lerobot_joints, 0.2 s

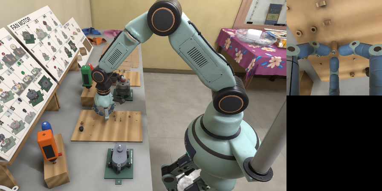R joints 16 35 101 4 36 -65, 469 -140 32, 0 0 -100, 70 71 0, 18, tips 0 -17 132, 15 9 132, -15 9 132. Torso joints 276. Base. Camera 357 527 671, -9 -80 -60, -100 5 8
{"j1.pos": 16.0, "j2.pos": 35.3, "j3.pos": 101.5, "j4.pos": 3.9, "j5.pos": 36.0, "j6.pos": -64.6, "grip.pos": 12, "thumb_x.pos": 0.0, "thumb_y.pos": -16.6, "thumb_z.pos": 132.4, "index_x.pos": 14.5, "index_y.pos": 8.6, "index_z.pos": 132.2, "middle_x.pos": -14.6, "middle_y.pos": 8.6, "middle_z.pos": 132.2, "t1.pos": 276.3, "forward.pos": 0.0, "left.pos": 0.0, "turn_left.pos": 0.0}

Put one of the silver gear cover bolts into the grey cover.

{"j1.pos": 16.0, "j2.pos": 35.3, "j3.pos": 101.5, "j4.pos": 3.9, "j5.pos": 36.0, "j6.pos": -64.6, "grip.pos": 8, "thumb_x.pos": 0.0, "thumb_y.pos": -11.6, "thumb_z.pos": 132.4, "index_x.pos": 10.5, "index_y.pos": 6.6, "index_z.pos": 132.2, "middle_x.pos": -10.6, "middle_y.pos": 6.6, "middle_z.pos": 132.2, "t1.pos": 276.3, "forward.pos": -0.1, "left.pos": 0.0, "turn_left.pos": 0.0}
